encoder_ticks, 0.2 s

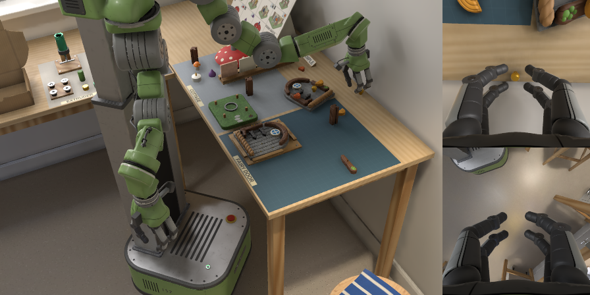R joints 66 -49 90 72 61 -148 9, 209 -477 888, 0 0 -100, 97 -24 0, 29, tips 18 -22 146, 18 23 147, -18 23 146, -18 -23 146. L joints 26 22 15 70 135 123 65, 556 442 806, 11 10 -99, -69 72 0, 28, tips 18 22 146, 18 -22 147, -18 -22 146, -18 22 146. Torso joints 681. Base. Camera 726 -1140 1915, -32 67 -67, 93 37 -7
2796,1493,3072,2864,2737,361,2148,29,18,-22,146,18,23,147,-18,23,146,-18,-23,146,2345,2303,2221,2839,3584,3445,2786,28,18,22,146,18,-22,147,-18,-22,146,-18,22,146,681,0,0,2048

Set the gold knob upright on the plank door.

2795,1493,3072,2864,2736,361,2149,29,18,-22,146,18,23,146,-18,22,146,-18,-23,146,2343,2304,2219,2839,3586,3440,2791,28,18,21,146,18,-21,147,-18,-21,146,-18,22,146,681,0,0,2048
